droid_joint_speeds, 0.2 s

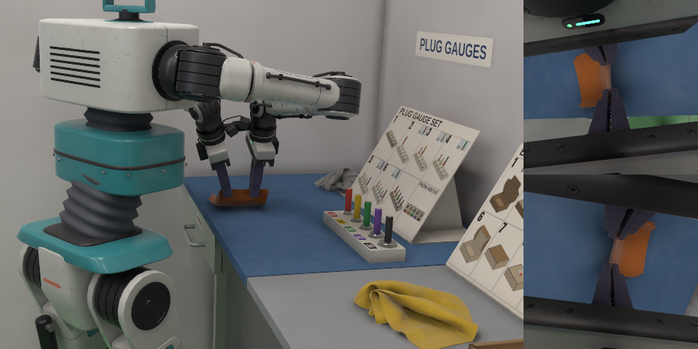R joints 80 25 -97 99 -108 62 113, 477 -2 871, 20 28 -94, 54 77 34, 3. L joints 77 16 -100 115 49 -94 64, 417 39 874, 43 10 -90, -53 -77 -34, 4. Torso joints 394. Base. Camera -900 -1216 1350, 74 64 -23, 66 -75 3

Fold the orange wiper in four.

[-0.08, 0.20, -0.08, 0.20, -0.14, -0.09, 0.04, 1.00, -0.11, -0.23, -0.09, -0.11, -0.10, -0.03, 0.16, 0.96, -0.004, 0.000, 0.000, 0.00]
